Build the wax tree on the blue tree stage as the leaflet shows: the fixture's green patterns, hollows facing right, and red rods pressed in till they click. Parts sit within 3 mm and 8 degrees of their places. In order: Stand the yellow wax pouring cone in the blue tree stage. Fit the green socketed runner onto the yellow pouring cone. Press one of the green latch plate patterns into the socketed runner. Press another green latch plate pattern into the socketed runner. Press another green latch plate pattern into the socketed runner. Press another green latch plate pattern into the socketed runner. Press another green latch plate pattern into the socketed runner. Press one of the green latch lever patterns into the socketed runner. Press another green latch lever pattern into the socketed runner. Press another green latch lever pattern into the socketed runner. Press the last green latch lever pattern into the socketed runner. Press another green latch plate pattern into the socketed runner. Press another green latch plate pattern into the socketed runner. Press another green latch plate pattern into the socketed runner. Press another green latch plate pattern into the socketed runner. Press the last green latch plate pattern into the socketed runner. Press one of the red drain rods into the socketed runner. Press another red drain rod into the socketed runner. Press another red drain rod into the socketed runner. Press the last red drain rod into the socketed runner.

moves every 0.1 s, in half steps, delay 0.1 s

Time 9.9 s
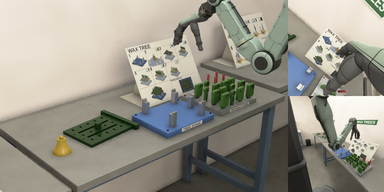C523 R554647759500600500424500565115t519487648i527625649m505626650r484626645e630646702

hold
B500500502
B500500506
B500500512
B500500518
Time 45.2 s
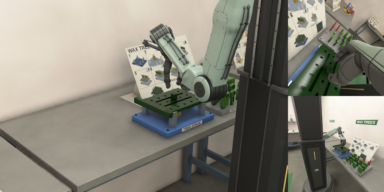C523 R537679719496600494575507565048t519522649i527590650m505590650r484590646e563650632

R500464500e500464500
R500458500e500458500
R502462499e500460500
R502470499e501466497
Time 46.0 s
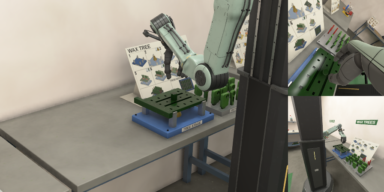C523 R537669719496600494575507565048t519522649i527590650m505590650r484590646e563639631

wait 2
Rt500496501i500505501m500495498r500499499
Rt500486502i498517502m501480485r500484492
Rt500474501i495524501m502465462r501464472
Rt500471498i493528497m502471451r502462450
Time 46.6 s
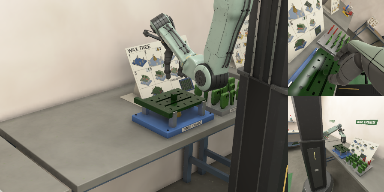C523 R537669719496600494575507565053t519517650i526597651m505581645r484585643e563639632

Rt500479497m502486460r499479449
Rr501494467
Rm500500492r502498489
Ri500501500m500500497r501500495
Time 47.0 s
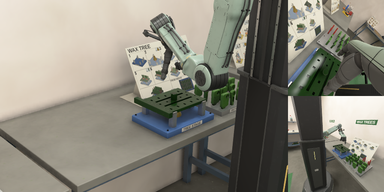C523 R537669719496600494575507565082t519488648i520624648m508553593r485548585e563639632

hold
hold
Rr500500499 B500500499
B500500492
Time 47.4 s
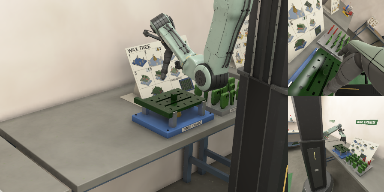C523 R537669719496600494575507565083t519487647i520625648m508553590r486548580e563639632

B500500478
B500500463
B500500454
B500500450
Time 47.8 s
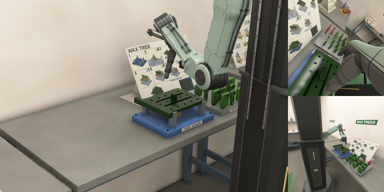C523 R544669723496600495579506560083t519487647i520625648m508553590r486548580e563639633

B500500451
B500500458
R500498500 B500500471
B500500486
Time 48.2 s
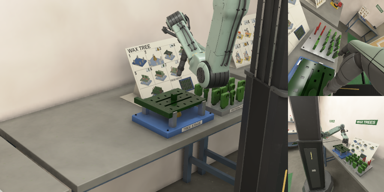C523 R559669729495600495587507548083t519487647i520625648m508553590r486548580e565639638

R497500499 B497500496
B489500500
R502500499 B479500501
B470500501
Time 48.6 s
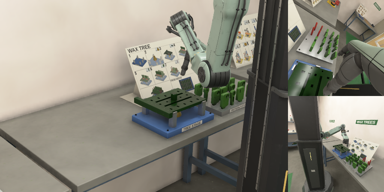C523 R563669730495600495589506546083t519487647i520625648m508553590r486548580e568639639

B462500500
B455500500
B449500500
B445500499
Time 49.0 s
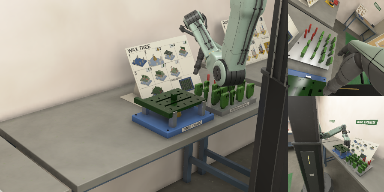C523 R579669735495600495589506546083t519487647i520625648m508553590r486548580e583639643

B442500499
B441500499
B443500499
B445500499
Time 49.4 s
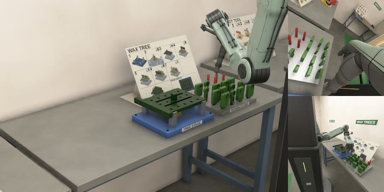C523 R604669742495600495589507546083t519487647i520625648m508553590r486548580e608639651

B449500500
B455500500
B462500500
B470500500
